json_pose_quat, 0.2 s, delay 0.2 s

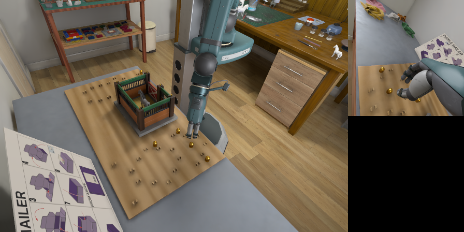R 408 -428 103, -2 2 -100, 61 -79 -2, 25, tips 14 27 125, 24 67 126, 6 67 125. Base. Camera 748 -786 653, -56 43 -70, 56 83 6
{"arm": {"position": [0.408, -0.428, 0.103], "rotation": [0.011, -0.946, -0.323, 0.005], "gripper": 0.025, "thumb": [0.014, 0.027, 0.125], "index": [0.024, 0.067, 0.126], "middle": [0.006, 0.067, 0.125]}, "base": [0.000, 0.000, 0.000]}

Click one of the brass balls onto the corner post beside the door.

{"arm": {"position": [0.409, -0.427, 0.070], "rotation": [0.009, -0.946, -0.323, 0.003], "thumb": [0.015, 0.027, 0.125]}}
